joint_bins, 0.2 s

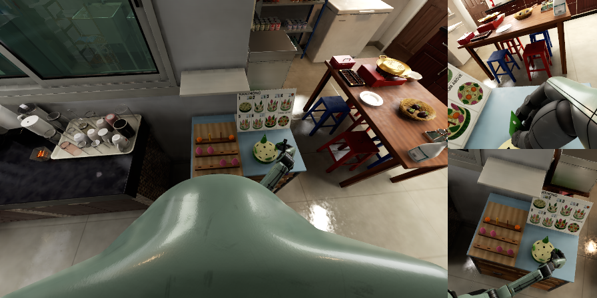R joints 47 12 76 15 -42 60, 583 -419 104, 77 19 -61, 1 -96 -29, 5, tips 19 43 149, 31 67 150, 8 68 150, -14 51 69. Torso joints 789. Camera 97 -6 952, 50 -4 -86, -8 -100 0

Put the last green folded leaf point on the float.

129 129 125 129 130 126 0 128 128 128 128 128 128 128 128 128 128 128 127 128
